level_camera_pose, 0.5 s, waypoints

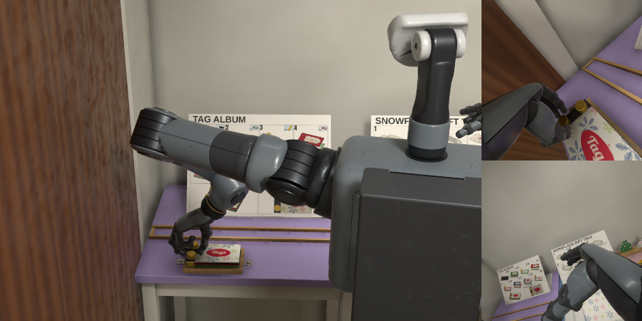R 497 574 1426, -80 50 33, 39 1 92, 96, tips 17 -13 122, 29 106 123, 6 107 125, -18 107 121. L -133 934 1485, 0 100 0, 99 0 -15, 24, tips 17 -28 122, 25 -67 124, 6 -69 124, -13 -40 66. Base. Camera 1787, 0 42 91, 100 1 0
R624644607420550533539501592096t500500500i500500500m500500500r500500500 L467733621500600500599500485024t500500500i500500500m500500500r500500500 B500500500

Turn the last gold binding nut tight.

L467734621500600500600500498030t500504502i500498500m500499501r500500501
